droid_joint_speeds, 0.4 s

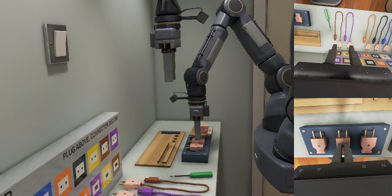R joints -17 37 7 116 -32 39 47, 377 -65 60, -1 4 -100, 5 -100 -4, 5. L joints -15 7 -9 87 -19 88 7, 413 269 326, -1 0 -100, 0 100 0, 30. Torso joints 514. Base. Camera 269 1054 417, 25 -95 -18, -97 -25 -5

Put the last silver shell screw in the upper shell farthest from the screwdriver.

[0.00, 0.00, 0.00, 0.00, 0.00, 0.00, 0.00, 0.83, 0.00, 0.00, 0.00, 0.00, 0.00, 0.00, 0.00, 0.73, 0.000, 0.000, 0.000, 0.000]
